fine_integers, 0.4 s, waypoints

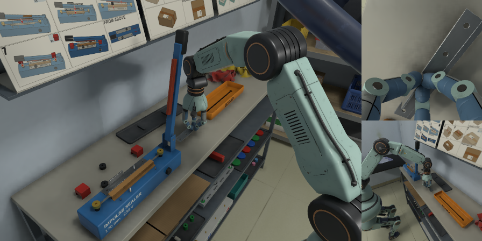R 493 -228 879, 0 0 -100, 100 0 0, 0, tips 0 -8 146, 4 4 146, -5 4 146. Base. Camera 51 498 1489, 47 -68 -57, -82 -58 1
49260,-22767,87886,-22208,-22200,-12,0,0,-786,14600,402,438,14564,-538,427,14568,0,0,0

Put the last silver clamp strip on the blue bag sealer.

40752,-12766,93826,-21812,-23188,-2429,5337,0,2728,11756,-3448,-1991,10052,3205,-1877,10129,5,-1,0
